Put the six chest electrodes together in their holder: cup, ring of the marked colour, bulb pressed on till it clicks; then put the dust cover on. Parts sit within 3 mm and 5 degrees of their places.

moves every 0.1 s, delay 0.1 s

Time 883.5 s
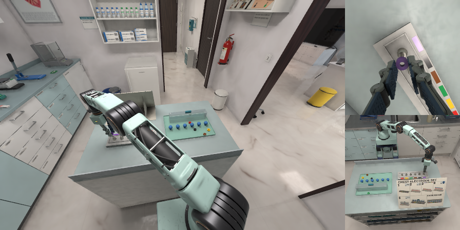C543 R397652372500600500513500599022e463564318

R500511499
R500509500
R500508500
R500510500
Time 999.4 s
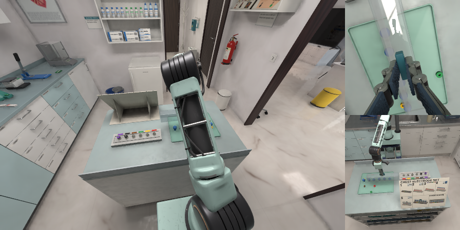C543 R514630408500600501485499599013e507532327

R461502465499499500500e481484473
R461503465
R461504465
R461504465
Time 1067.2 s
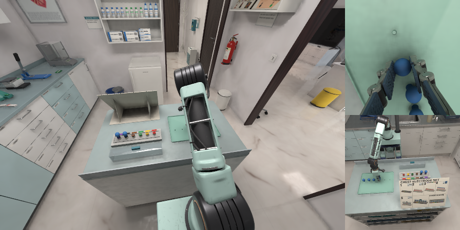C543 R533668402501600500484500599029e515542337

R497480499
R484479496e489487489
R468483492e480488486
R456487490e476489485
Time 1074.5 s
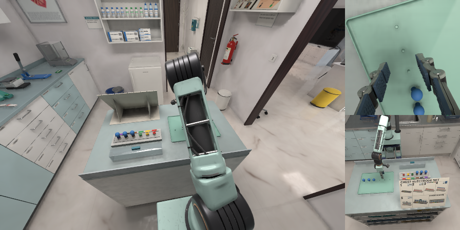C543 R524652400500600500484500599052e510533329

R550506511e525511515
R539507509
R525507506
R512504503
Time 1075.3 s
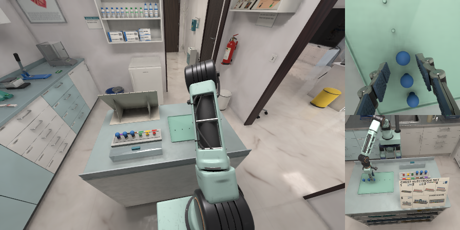C543 R548656406500600500485500599052e523540337

R500513496500508500500
R499520496500509500500
R499523498500507500500
R500520499
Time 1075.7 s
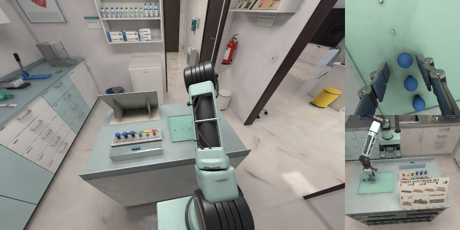C543 R548661405500600500494500600052e523541338

R501513501
R500507500
hold
hold
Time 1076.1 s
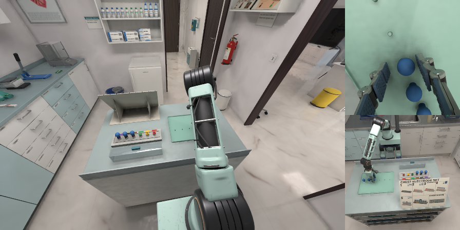C543 R548668405500600500497500600052e523545340

R500499500500500500470
hold
hold
hold
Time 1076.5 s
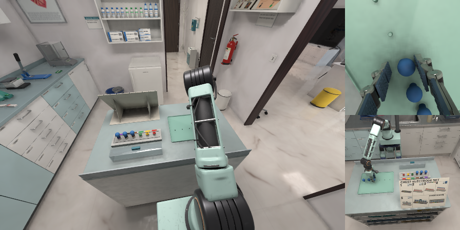C543 R547668405500600500497500600041e523545340

hold
hold
hold
hold
R500500500500500500490
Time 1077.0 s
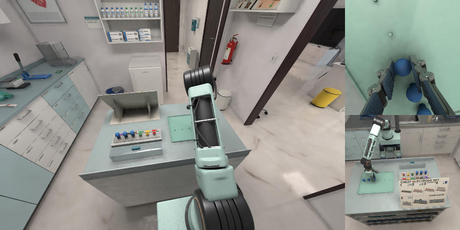C543 R548668405500600500497500600029e523545340

hold
hold
hold
hold
R500489500
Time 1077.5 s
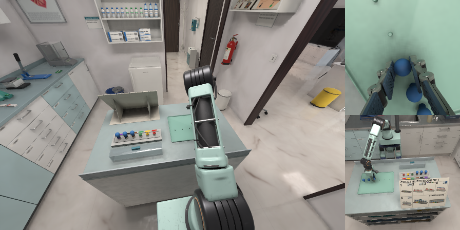C543 R548668405500600500497500600029e523545340

R497479500
R483477496e486486488
R467483492
R454488490500499499500
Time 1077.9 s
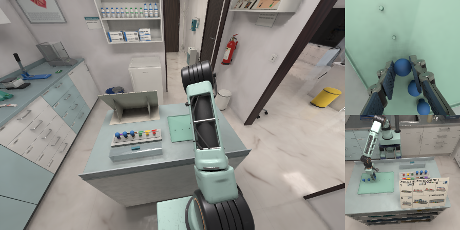C543 R542660403499600500497500600029e520540337

R449490488500498499500
R447491488499498500500
R446491488499498500500e473491484
R446491488500498500500e473492483
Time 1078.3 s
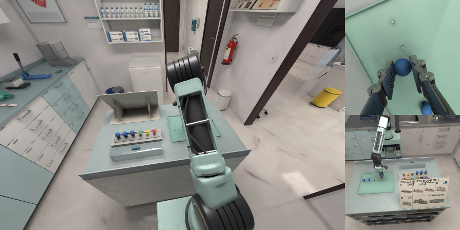C543 R521655398500600500495500600029e509534330

R447491487500498500500e476493483
R447491487499497501500e478495484
R446492488499497501500
R445492489500498500500
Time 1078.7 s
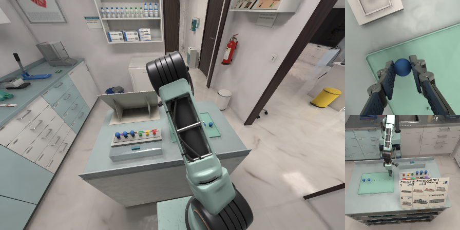C543 R497652393500600500491500600029e498531322

R445491488500498500500
R447491487500498501500
R446492488500498501500e479502486
R446492488500497500500e477505487
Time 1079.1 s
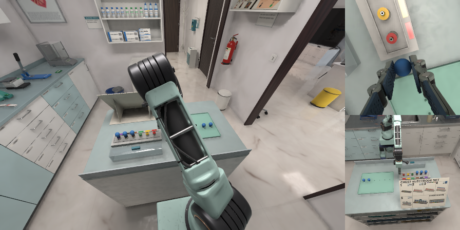C543 R474648387500600500488500599029e490530316

R446493487e479506488
R447493488500498500500e481507490
R449495489500498501500e481509492
R461500491
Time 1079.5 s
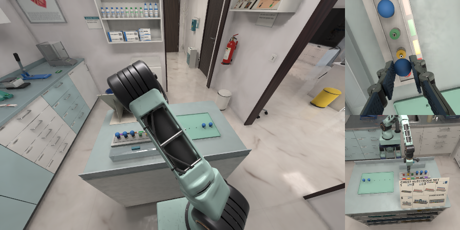C543 R450645382501600500485500599029e480533311

R475505494
R488504497
hold
hold
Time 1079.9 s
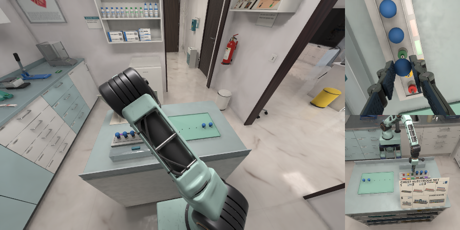C543 R441646379500600500484500599029e475536309

hold
R501509500
R501517500
R501518500
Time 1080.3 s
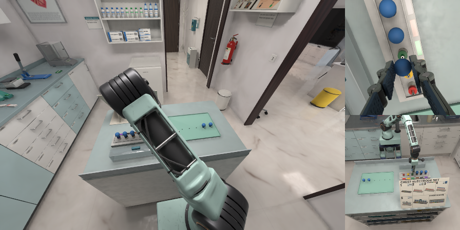C543 R441648379500600500484500599029e475537310

R500514500
R500510500
R500508500
R500507500
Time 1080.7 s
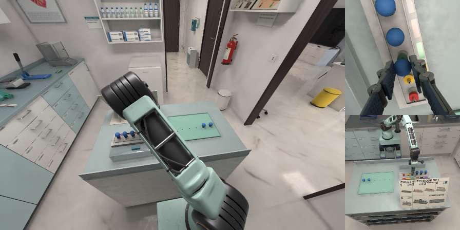C543 R441654379500600500484500599029e474539311

R501508500
R500508500
R500507500
hold
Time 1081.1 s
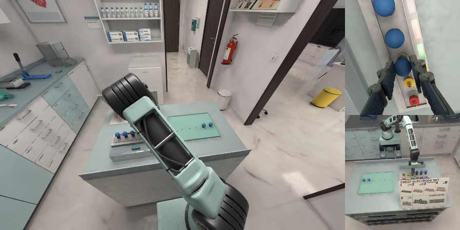C543 R441657379499600500484500599029e473541312

hold
R500501501500500500500
hold
hold
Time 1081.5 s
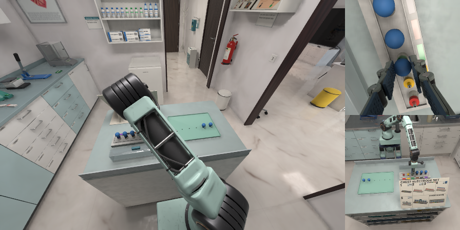C543 R441657379499600500484500599029e474541312

R500501500
R500500500
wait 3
R500500500500500500514
R500500500500500500513
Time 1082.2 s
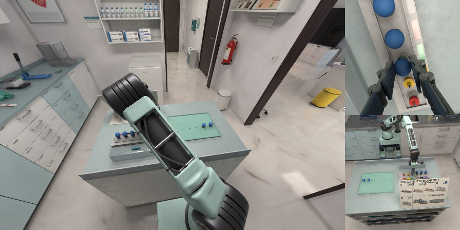C543 R441657379499600500484500599029e474541312

hold
hold
hold
R500494500
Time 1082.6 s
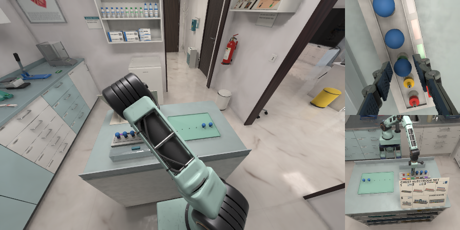C543 R441657379499600500484500599042e474541312

R501485500500500499500
R511481502
R526482505
R542488509
